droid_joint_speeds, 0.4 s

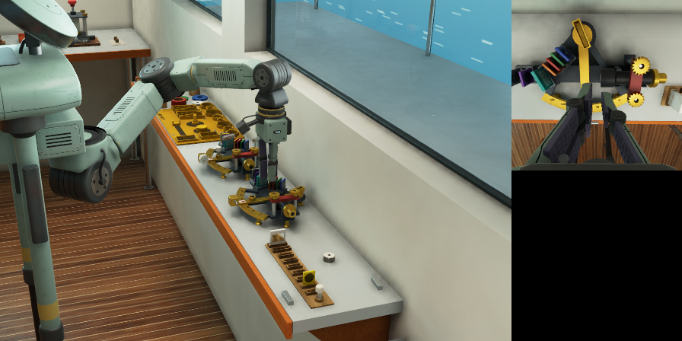R joints -42 115 74 102 63 100 119, 659 -119 111, 0 1 -100, -10 -100 -1, 12. Torso joints 587. Base. Camera -29 -1547 776, 38 84 -38, 91 -41 1

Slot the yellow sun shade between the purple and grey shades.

[0.72, 0.00, 0.09, -0.19, 0.05, 0.01, -0.51, 0.90, 0.001, 0.000, 0.000, 0.000]
